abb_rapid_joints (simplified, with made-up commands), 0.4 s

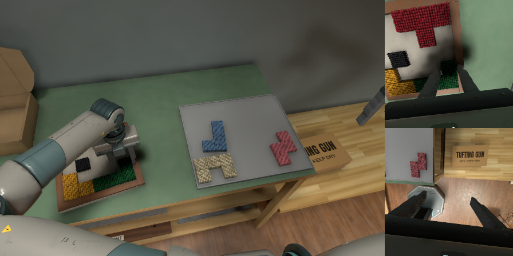R joints 100 58 -76 128 -72 104 -108, 449 -287 269, 0 0 -100, 0 -100 0, 128. L joints 87 73 -101 109 -95 78 -130, 510 476 40, 0 0 -100, 24 -97 0, 49. Torso joints 633. Base. Camera 78 331 813, 58 -11 -81, -13 -99 4
T_ROB_R: MoveAbsJ [99.8,58.3,-76.4,127.8,-72.2,103.7,-107.7], v10, fine, tool0;
T_ROB_R: g_MoveTo 128.0;
T_ROB_L: MoveAbsJ [87.4,73.5,-100.7,108.7,-95.2,77.6,-130.2], v10, fine, tool0;
T_ROB_L: g_MoveTo 48.8;
Set_torso [632.7];
Set_base [0.0,0.0,0.0];

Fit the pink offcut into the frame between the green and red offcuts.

T_ROB_L: MoveAbsJ [89.6,72.5,-98.9,111.4,-93.6,81.3,-127.1], v80, fine, tool0;
